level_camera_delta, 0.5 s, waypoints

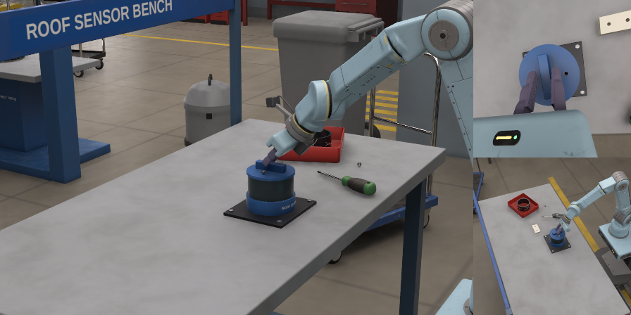R 76 557 1684, -56 76 34, 51 0 86, 23. Camera 681, 0 31 95, 100 1 0

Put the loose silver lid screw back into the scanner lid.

R550320533506501509497
